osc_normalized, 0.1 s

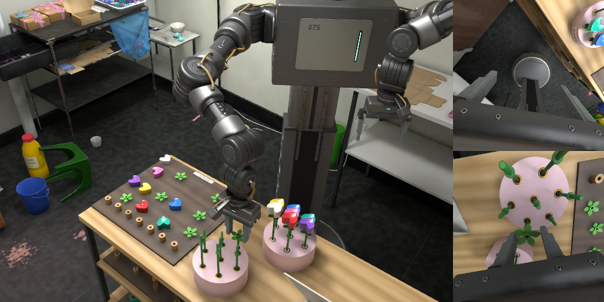R 609 -260 146, 0 0 -100, -50 -87 0, 42. L 365 131 320, 0 0 -100, 0 -100 0, 110. Camera 1430 -232 1043, -80 -6 -60, -7 100 0

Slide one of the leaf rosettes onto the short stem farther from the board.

[0.001, -0.001, -0.025, 0.000, 0.000, 0.000, 0.30, 0.000, 0.000, 0.000, 0.000, 0.000, 0.000, -1.00]
